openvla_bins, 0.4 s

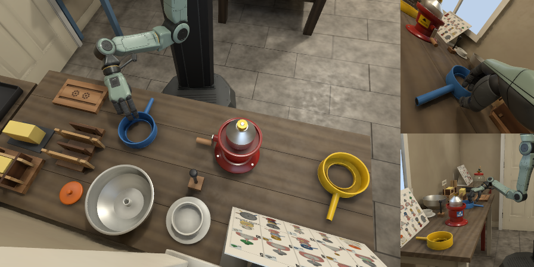R -277 -87 967, 17 72 67, 27 62 -74, 27, tips 20 33 149, 31 79 150, 8 80 150, -13 48 80. Base. Camera 847, -6 -46 -88

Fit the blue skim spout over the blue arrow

128 128 128 128 128 128 29 128 132 128 128 122 128 128 123 128 128 128 128 128 128 128
